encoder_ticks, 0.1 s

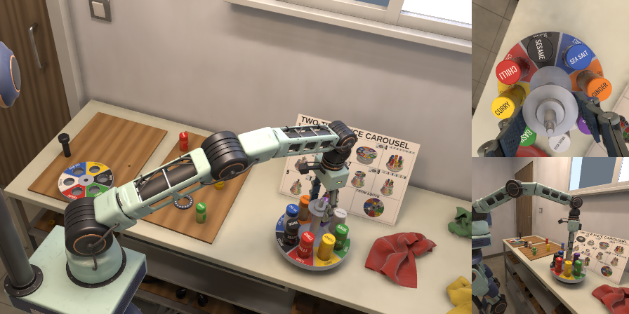R joints 55 59 17 48 -16 76 -173, 471 -502 200, -1 0 -100, 76 65 -1, 70. Torso joints 407. Base. Camera -556 -506 1302, 70 19 -68, 32 -94 6
2679,2721,2245,2589,1869,2908,82,70,407,0,0,2048

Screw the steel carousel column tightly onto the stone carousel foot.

2680,2720,2245,2597,1869,2896,83,65,407,0,0,2048
